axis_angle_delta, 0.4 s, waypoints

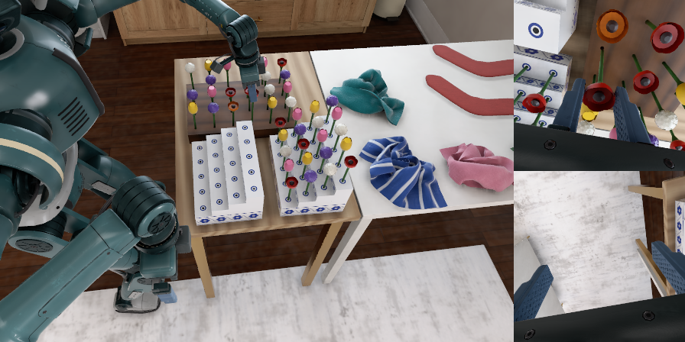R 315 -363 318, 0 0 -100, 0 100 0, 110. L 520 179 183, 14 0 -99, -2 100 -1, 32. Base. Camera 418 -599 945, 9 55 -83, 99 -11 3

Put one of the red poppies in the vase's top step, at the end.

left position: -0.4 -2.0 7.5; rotation: 0.03 0.98 -0.21 0.1; gripper: 2.2
base: 0.0 0.0 0.0
